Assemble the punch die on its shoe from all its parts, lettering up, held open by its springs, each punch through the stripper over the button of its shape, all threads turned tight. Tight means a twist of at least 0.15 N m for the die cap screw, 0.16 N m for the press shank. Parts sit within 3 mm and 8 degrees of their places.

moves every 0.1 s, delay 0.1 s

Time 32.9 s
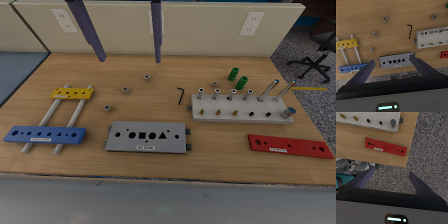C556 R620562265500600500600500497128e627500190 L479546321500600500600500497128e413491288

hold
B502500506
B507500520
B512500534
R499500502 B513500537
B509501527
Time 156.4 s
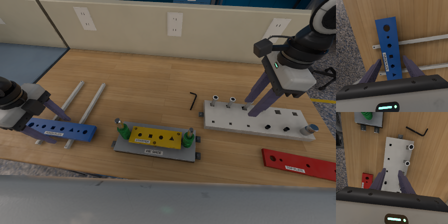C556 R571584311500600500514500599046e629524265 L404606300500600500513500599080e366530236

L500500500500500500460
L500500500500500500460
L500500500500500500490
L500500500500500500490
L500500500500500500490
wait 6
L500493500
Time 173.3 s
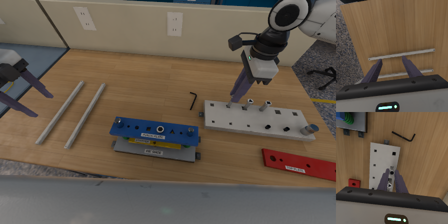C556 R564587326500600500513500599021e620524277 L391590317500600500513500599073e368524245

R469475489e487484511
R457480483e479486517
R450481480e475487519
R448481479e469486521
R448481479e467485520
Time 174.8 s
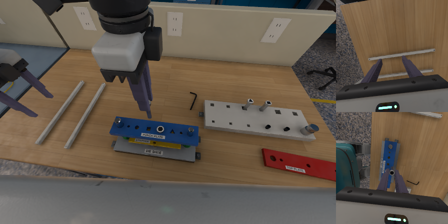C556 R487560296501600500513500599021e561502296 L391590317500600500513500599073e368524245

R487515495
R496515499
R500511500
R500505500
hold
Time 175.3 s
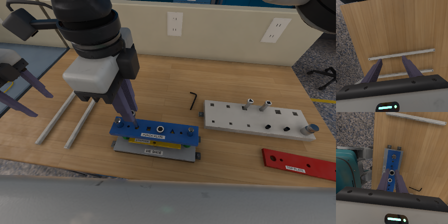C556 R480567293500600500513500599021e554505297 L391590317500600500513500599073e368524245

hold
R500502501
R499504501
R499507500
R500510500
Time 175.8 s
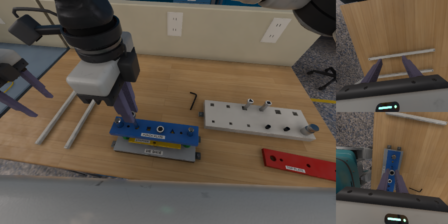C556 R479569293500600500513500599021e554506297 L391590317500600500513500599073e368524245

R500516500
R500523500
R500525500e500510503
R500523500e500507502
R500518500
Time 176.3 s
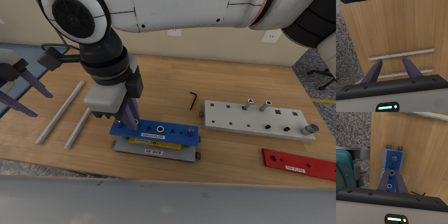C556 R480580293501600500513500599021e554511299 L391590317500600500513500599073e368524245

R500512500
R500505500
R500501500
hold
hold
R500501500500500500511
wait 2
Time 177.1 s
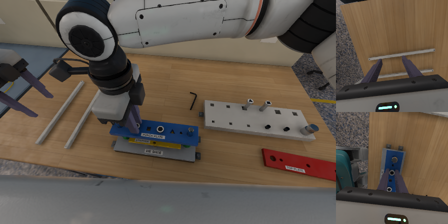C556 R479584293500600500513500599021e554512299 L391590317500600500513500599073e368524245

hold
hold
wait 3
R500492500
R502485501500500500506
R511483504
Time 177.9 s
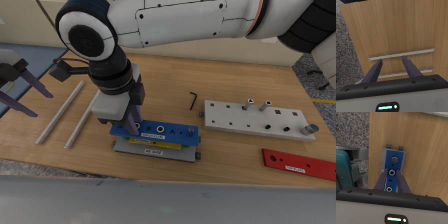C556 R480581293500600500513500599032e555511299 L391590317500600500513500599073e368524245

R523484507
R538490511
R550497516
R556500518e556501494
R558500518
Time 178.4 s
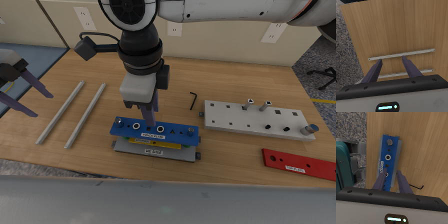C556 R499576299500600500513500599038e577510298 L391590317500600500513500599073e368524245

R559500517
R558501518
R558503518
R558505518e545507476
R558507518e541507474
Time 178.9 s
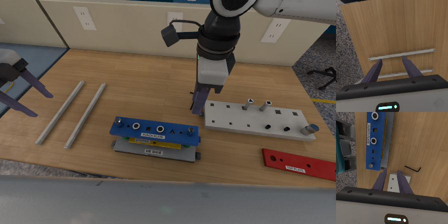C556 R531577309500600500513500599038e606515287 L391590317500600500513500599073e368524245

R557509518e538511473
R557511517e533511473
R557511518e528511474
R556510518e525510474
R554511517e520509477
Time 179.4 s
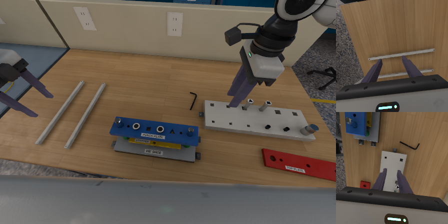C556 R563582319500600500513500599038e624521272 L391590317500600500513500599073e368524245

R544515514e514506482
R530519509e509506488
R515518505e505508494
R505516502e502507498
R500510501
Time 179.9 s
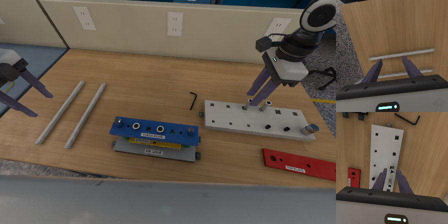C556 R580591325500600500513500599038e628525267 L391590317500600500513500599073e368524245

R499503500
hold
hold
R500500500500501500462
hold
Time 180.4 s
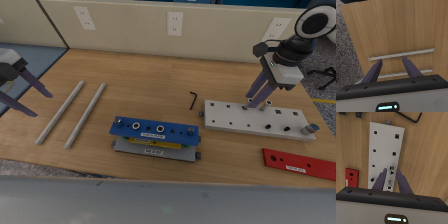C556 R580592325500600500513500599038e628525267 L391589317500600500513500599073e368524245

R499500500
hold
hold
hold
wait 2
R500489500
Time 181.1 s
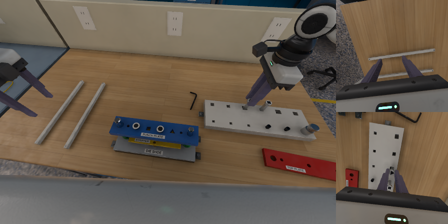C556 R580592325500600500514500599021e628525267 L391589317500600500513500599073e368524245

R499478499
R492471496
R483469492
R468471485
R455476479e487485515
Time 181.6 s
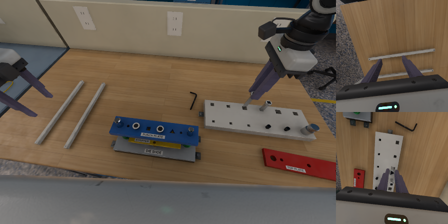C556 R575579322500600500514500599021e627521268 L391589317500600500513500599073e368524245

R449478476e482483519
R447478475e478482521
R447477475e474481522
R446477475e470480522
R446477475e465479522
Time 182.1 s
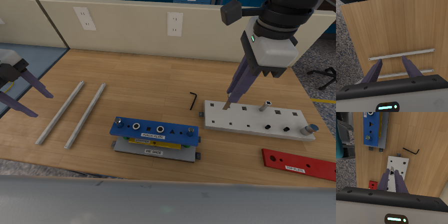C556 R543566307501600500514500599021e612509281 L391590317500600500513500599073e368524245

R447477475e462478520
R448479475e459478517
R449483476e457479514
R452493478500501501500
R459505481
